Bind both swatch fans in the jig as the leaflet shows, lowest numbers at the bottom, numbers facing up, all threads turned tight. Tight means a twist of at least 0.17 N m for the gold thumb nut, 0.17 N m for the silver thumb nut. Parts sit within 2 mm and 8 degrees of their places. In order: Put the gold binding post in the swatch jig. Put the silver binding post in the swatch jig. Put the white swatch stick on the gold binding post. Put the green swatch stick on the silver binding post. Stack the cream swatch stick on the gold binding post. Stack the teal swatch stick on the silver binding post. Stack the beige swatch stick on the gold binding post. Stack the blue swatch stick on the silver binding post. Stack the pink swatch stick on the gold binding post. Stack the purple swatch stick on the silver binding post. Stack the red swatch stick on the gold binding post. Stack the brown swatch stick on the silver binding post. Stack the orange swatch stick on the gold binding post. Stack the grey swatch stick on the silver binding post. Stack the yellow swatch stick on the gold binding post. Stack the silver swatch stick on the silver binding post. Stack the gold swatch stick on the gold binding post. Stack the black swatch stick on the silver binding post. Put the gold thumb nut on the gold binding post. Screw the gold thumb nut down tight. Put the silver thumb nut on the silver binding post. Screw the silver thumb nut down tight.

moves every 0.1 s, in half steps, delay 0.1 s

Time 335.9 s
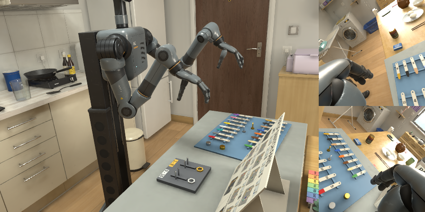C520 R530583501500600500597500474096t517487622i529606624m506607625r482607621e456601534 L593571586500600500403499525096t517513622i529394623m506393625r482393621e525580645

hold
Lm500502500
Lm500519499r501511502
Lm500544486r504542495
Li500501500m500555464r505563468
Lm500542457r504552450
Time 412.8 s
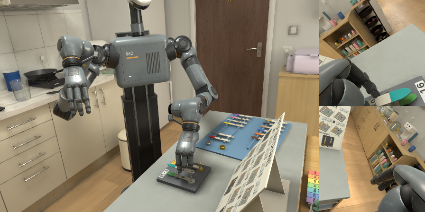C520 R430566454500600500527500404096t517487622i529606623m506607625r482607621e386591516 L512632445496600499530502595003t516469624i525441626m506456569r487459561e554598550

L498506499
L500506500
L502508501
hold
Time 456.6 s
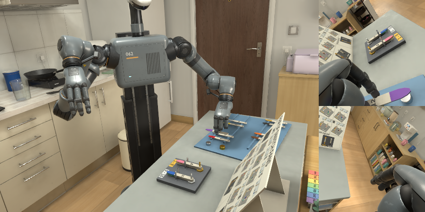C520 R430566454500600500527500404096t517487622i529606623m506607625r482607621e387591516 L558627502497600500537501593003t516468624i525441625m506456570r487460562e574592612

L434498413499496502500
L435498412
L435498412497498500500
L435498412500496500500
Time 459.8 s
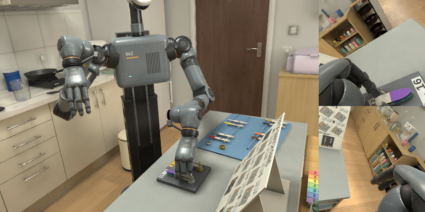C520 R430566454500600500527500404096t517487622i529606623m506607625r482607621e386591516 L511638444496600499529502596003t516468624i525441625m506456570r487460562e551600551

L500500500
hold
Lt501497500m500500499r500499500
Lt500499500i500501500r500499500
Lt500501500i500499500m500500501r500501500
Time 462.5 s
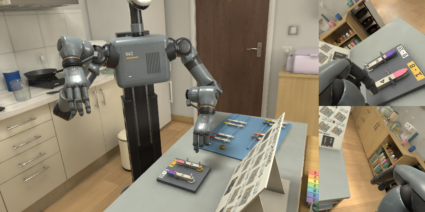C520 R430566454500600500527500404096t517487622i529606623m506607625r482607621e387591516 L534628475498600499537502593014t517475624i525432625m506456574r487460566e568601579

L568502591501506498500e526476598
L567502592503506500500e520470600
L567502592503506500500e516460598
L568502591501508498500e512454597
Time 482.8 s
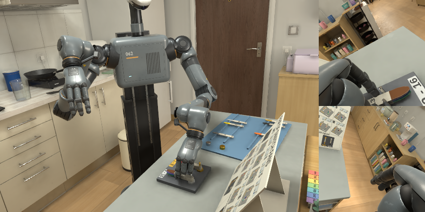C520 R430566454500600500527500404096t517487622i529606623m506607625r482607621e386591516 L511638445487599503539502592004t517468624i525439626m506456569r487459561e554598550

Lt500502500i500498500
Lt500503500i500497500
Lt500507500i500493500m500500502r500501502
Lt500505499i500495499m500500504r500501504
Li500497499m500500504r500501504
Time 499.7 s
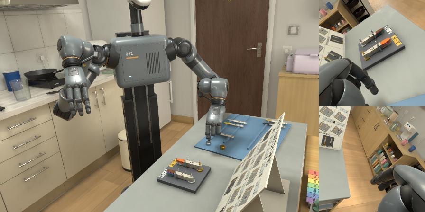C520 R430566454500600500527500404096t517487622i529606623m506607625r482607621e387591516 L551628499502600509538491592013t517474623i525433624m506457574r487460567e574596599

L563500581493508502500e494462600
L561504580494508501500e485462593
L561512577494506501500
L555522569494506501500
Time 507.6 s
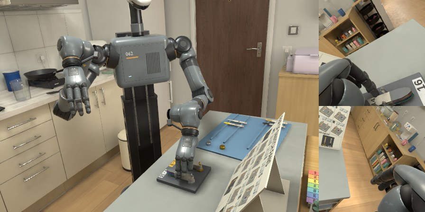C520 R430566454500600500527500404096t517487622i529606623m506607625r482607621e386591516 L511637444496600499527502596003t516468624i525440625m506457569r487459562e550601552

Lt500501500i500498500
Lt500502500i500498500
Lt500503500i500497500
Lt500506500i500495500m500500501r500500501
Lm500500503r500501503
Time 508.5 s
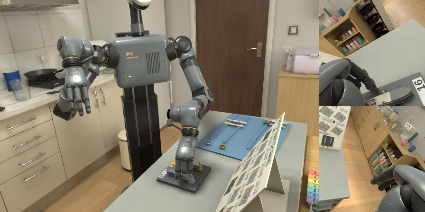C520 R430566454500600500527500404096t517487622i529606623m506607625r482607621e386591516 L511637444496600499527502596013t516475624i525433625m506457573r487460565e550601552

Lt501500500r500500501
hold
L500494503m500499501
L507468511
L517444524500502500500
L540456550501504498500
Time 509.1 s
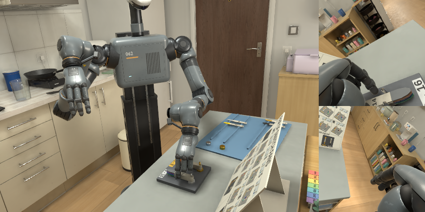C520 R430566454500600500527500404096t517487622i529606623m506607625r482607621e386591516 L511636445496600499528502596013t517475624i525433625m506456575r487460567e550601552

L558480575501504498500
L568496588500504500500
L568500588501504498500
L568500588503504500500
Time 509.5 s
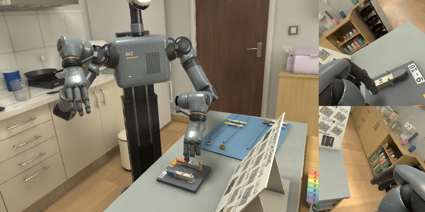C520 R429566454500600500527500404096t517487622i529606623m506607625r482607621e386591516 L521628457496600499530502595014t517475624i525433625m506456575r487460567e559603565

L566500587503506500500
L566502587501506498500
L568502588501504498500
L567502589501504498500e522478597
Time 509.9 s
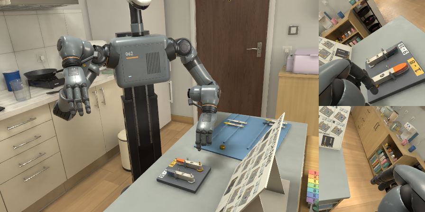C520 R430566454500600500527500404096t517487622i529606623m506607625r482607621e386591516 L535628476497600499533502594014t517475624i525433625m506456575r487460567e568602585

L567500589503504500500e518474596
L568500588503504500500
L568502588501506498500
L568502588501506498500
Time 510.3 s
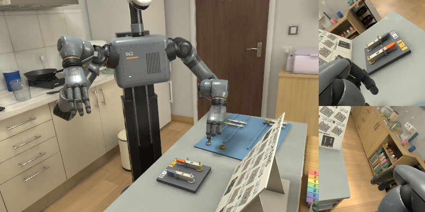C520 R430566454500600500527500404096t517487622i529606623m506607625r482607621e387591516 L551628497498600499536502593014t517475624i525433625m506456575r487460567e572596606

L566500587501504498500
L568500588501504498500e485456583
L566502587501504498500e478460575
L566502587503504500500e477462566
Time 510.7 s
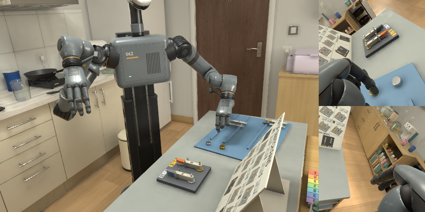C520 R430566454500600500527500404096t517487622i529606623m506607625r482607621e386591516 L566628516499600499540501592014t517475624i525433625m506456575r487460567e571586626

L568502588503504500500
L568502585501504498500
L566504587501504498500
L563508584503504500500
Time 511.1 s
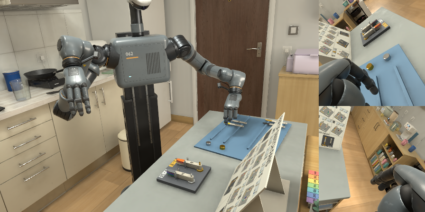C520 R430566454500600500527500404096t517487622i529606623m506607625r482607621e387591516 L579628532499600499542501591014t517475624i525433625m506456575r487460567e565578639

L560518576503504500500
L543534552
L526544531500502500500
L510532513
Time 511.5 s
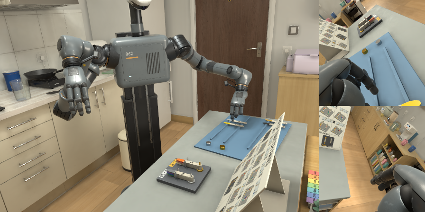C520 R430566454500600500527500404096t517487622i529606623m506607625r482607621e387591516 L592632550500600500545500589014t517475624i525433625m506456575r487460567e560575645

hold
hold
hold
hold
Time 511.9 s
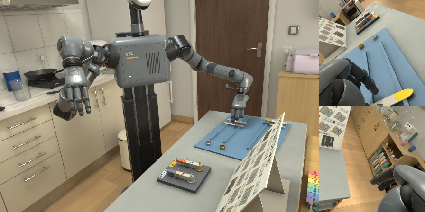C520 R430566454500600500527500404096t517487622i529606623m506607625r482607621e387591516 L594636552500600500546500589014t517475624i525433625m506456575r487460567e560575645

L498514499500502500500
L498528499
L498530499500502500500
L500524500
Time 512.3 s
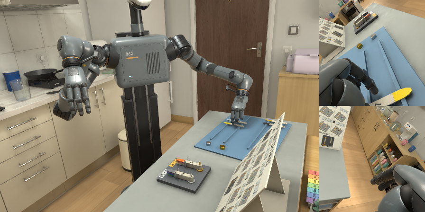C520 R430566454500600500527500404096t517487622i529606623m506607625r482607621e387591516 L593638552500600500546500589014t517475624i525433625m506456575r487460567e560576644

L499514502
hold
hold
L500502500
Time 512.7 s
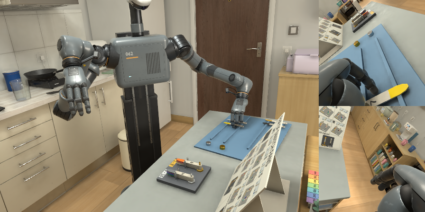C520 R429566454500600500527500404096t517487622i529606623m506607625r482607621e387591516 L593642552500600500547500588013t517475624i525433625m506456575r487460567e560577644

Lt500497500i500503500
L500500500t500494500i500505500
Li500506500
Lt500493500i499506500
Lt500494500i499506500
Lt500493500i499506500
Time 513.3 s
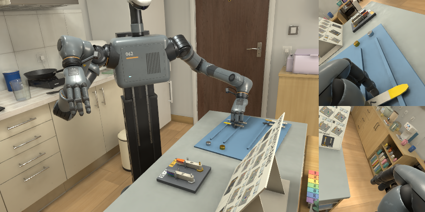C520 R430566454500600500527500404096t517487622i529606623m506607625r482607621e387591516 L593642552500600500547500588006t517470624i525439625m506456575r487460567e560577644

Lt500496499i500502499
Lt501493498i500505498m500500498r500500499
L500498497m500500497r500500497
L495478491t501491498i499507498
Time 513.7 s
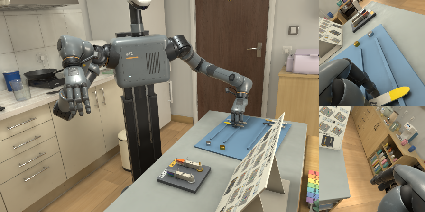C520 R429566454500600500527500404096t517487622i529606623m506607625r482607621e387591516 L593642552500600500547500588004t516469625i525441626m506456575r487460567e560577644

L487454482500498500500m500500497r500500497
L469444459500496500500
L452446438500496500500t502493498m500500497r500499498
L443460424499496502500
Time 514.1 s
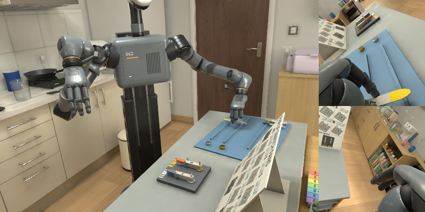C520 R430566454500600500527500404096t517487622i529606623m506607625r482607621e387591516 L591636549500600500546500589002t516467624i525441625m506456571r487460563e561576644

L438474417499494502500
L437488416499494502500
L437494416499494502500
L435496415499494502500
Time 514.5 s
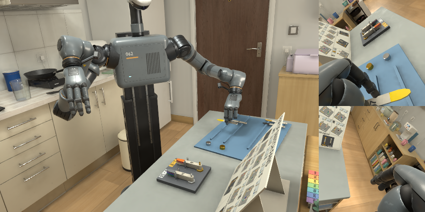C520 R430566454500600500527500404096t517487622i529606623m506607625r482607621e386591516 L577628530499600500542500591002t516467624i525441625m506456569r487459562e567579637

L435496415499494502500
L435498415499494502500
L437498416499494502500e508546419
L435498415499494502500e500548413
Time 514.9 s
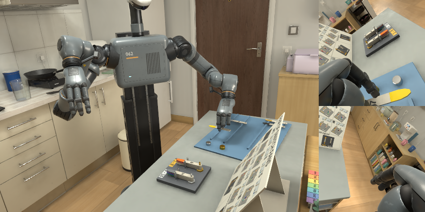C520 R430566454500600500527500404096t517487622i529606623m506607625r482607621e386591516 L565628514498600500538501592002t516467624i525441625m506456569r487459562e573587622

L435496415e496544409
L437496416497496500500
L435498415497494500500
L435498415499494502500
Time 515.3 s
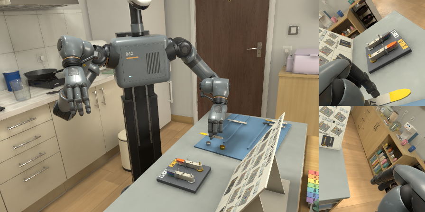C520 R430566454500600500527500404096t517487622i529606623m506607625r482607621e386591516 L549627493497600500534501594002t516467624i525441625m506456569r487459562e573596602

L437496416499494502500t503494499
L437496416499494502500
L437500419499494502500
L441506430
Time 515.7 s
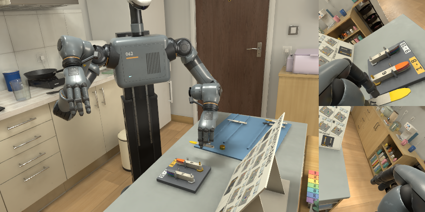C520 R430566454500600500527500404096t517487622i529606623m506607625r482607621e386591516 L537627477497600500531501595003t516468624i525441625m506456569r487459562e568601581

L450514447497498500500
L464524468497498500500
L474528484
L488518496
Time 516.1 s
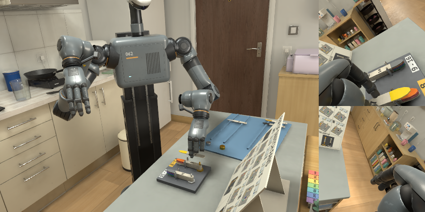C520 R429566454500600500527500404096t517487622i529606623m506607625r482607621e386591516 L525629463496600499528502596003t517468624i525441625m506456569r487459562e561603568

hold
hold
hold
L495506496500502500500
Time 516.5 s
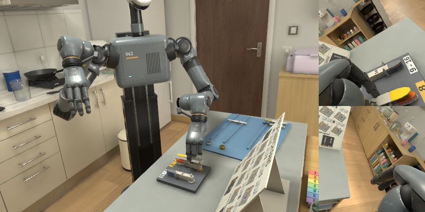C520 R430566454500600500527500404096t517487622i529606623m506607625r482607621e386591516 L523632462496600499528502596003t517468624i525441625m506456569r487459562e560603568

L491510495501506498500
L493510497
L497506497500502500500
L500506500
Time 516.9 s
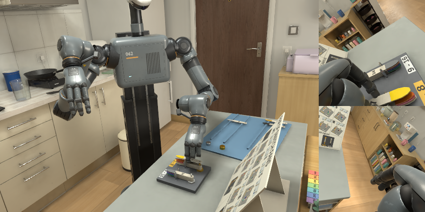C520 R430566454500600500527500404096t517487622i529606623m506607625r482607621e386591516 L522634461497600499530502595003t517468624i525441625m506456569r487459562e560603567

L502508501
hold
hold
hold
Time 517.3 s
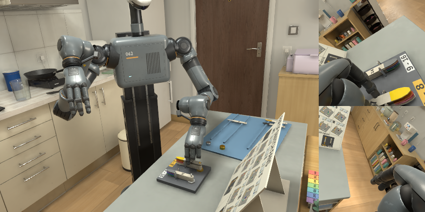C520 R430566454500600500527500404096t517487622i529606623m506607625r482607621e386591516 L522635461496600499530502595003t517468624i525441625m506456569r487459562e560603567

L500506500
L500512500
hold
hold
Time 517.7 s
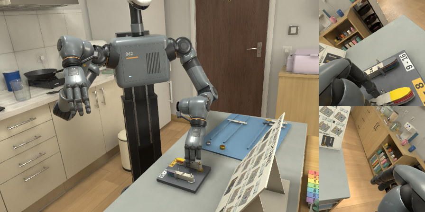C520 R430566454500600500527500404096t517487622i529606623m506607625r482607621e386591516 L522636461496600499530502595003t517468624i525441625m506456569r487459562e559604568

hold
Lt501496499i500504499
Lt500499500i500501500
Lt500501500i500499500
Lt500502500i500498500
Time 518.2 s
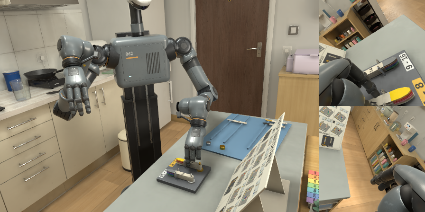C520 R430566454500600500527500404096t517487622i529606623m506607625r482607621e386591516 L522636461496600499530502595004t517469624i525440626m506456569r487459562e559604568

Lt500503500i500498500
Lt500503500i500497500
Lt501506499i501493499m500500502r500501502
Lt500504499m500500504r500501503
Lm500500505r500501504
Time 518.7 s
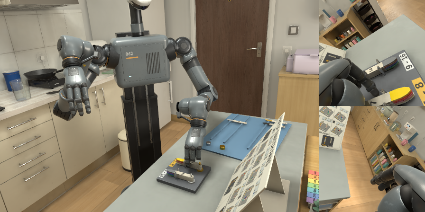C520 R430566454500600500527500404096t517487622i529606623m506607625r482607621e386591516 L522637461496600499530502595010t517473624i525437625m506456569r487459562e559604568

Li500499500
Lr500500502
hold
L505484507
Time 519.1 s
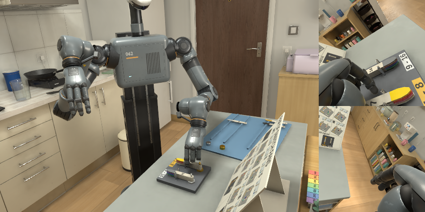C520 R430566454500600500527500404096t517487622i529606623m506607625r482607621e386591516 L522636461496600499530502595014t517475623i525433625m506456574r487460566e559604568

L515456520500502500500t500499500m500500501
L531450541
L553472568501504498500
L566492584501504498500
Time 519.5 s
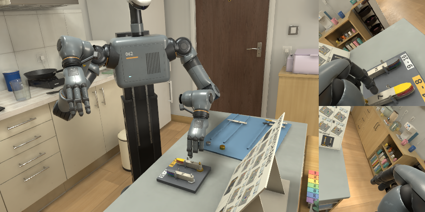C520 R429566454500600500527500404096t517487622i529606623m506607625r482607621e386591516 L526629467497600499531502595014t517475623i525433625m506456575r487460566e563603571

L571498590500504500500
L570500589500504500500
L570502589501506498500e524474598
L569502586
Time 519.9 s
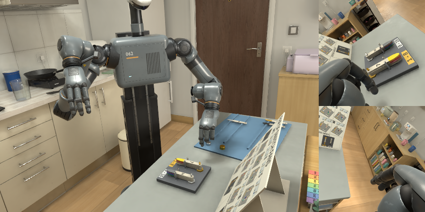C520 R430566454500600500527500404096t517487622i529606623m506607625r482607621e387591516 L542628487497600498534503594013t517474623i525433625m506456575r487460566e571599592

L569500586503504500500
L571500588503506500500
L570502589501506498500
L570502589501504498500
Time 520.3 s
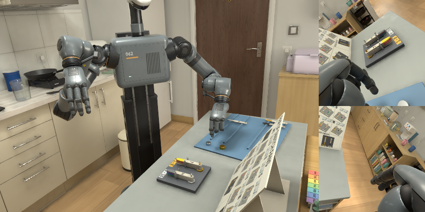C520 R430566454500600500527500404096t517487622i529606623m506607625r482607621e387591516 L557628505498600499538502592013t517474623i525433625m506456575r487460566e574591613

L569500586501504498500e485454583
L569500586501504498500
L569502586503504500500
L571502588503504500500
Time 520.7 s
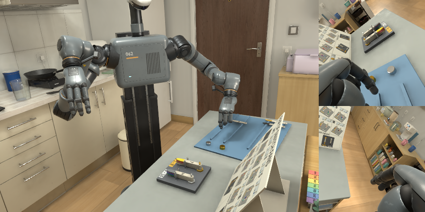C520 R430566454500600500527500404096t517487622i529606623m506607625r482607621e387591516 L571628524499600499541502591013t517474623i525433625m506456575r487460566e571581632

L571502588501504498500
L570502589501504498500
L568502588503504500500
L568504585503504500500
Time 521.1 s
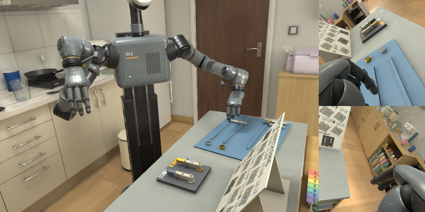C520 R430566454500600500527500404096t517487622i529606623m506607625r482607621e387591516 L586628543500600499544501590013t517474623i525433625m506456575r487460566e565573644

L567512582501504498500
L554526567
L536542544502502501500
L518540522
